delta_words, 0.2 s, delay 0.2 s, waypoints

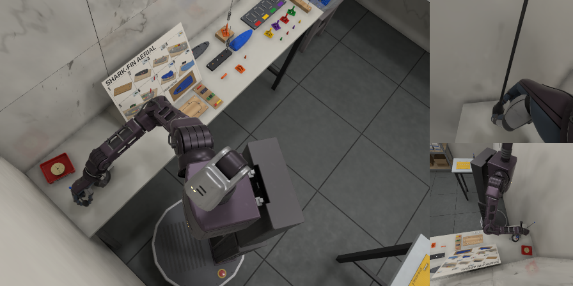R -320 1304 284, 13 87 -48, -96 0 -27, 7, tips 13 26 104, 13 55 105, 6 37 56, -8 33 51, -17 33 46. Base. Camera 1389, 11 92 38, 99 -12 0

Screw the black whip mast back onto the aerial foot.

R right 5 up 36 away 41 ccw 10 tipright 1 close 7t501513496i502486496m500500498r500500498l500500499 B500500500
